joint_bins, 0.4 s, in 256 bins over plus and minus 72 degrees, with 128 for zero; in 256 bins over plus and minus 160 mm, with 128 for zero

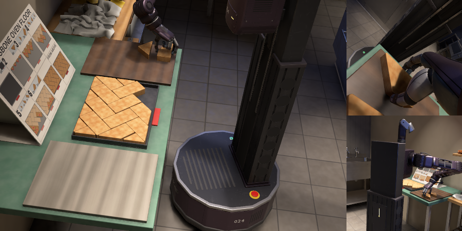R joints 82 47 -112 109 115 -70 -114, 324 -130 836, 3 10 -99, -96 29 0, 51, tips 13 8 105, 20 71 105, 6 72 105, -8 34 54, -18 33 49. Torso joints 662. Base. Camera 681 1431 1876, -20 -73 -65, -98 19 8

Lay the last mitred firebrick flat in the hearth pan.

138 128 125 133 133 126 134 109 128 133 127 128 123 127 127 124 128 128 128 127 128 128 126 128 128 128 128
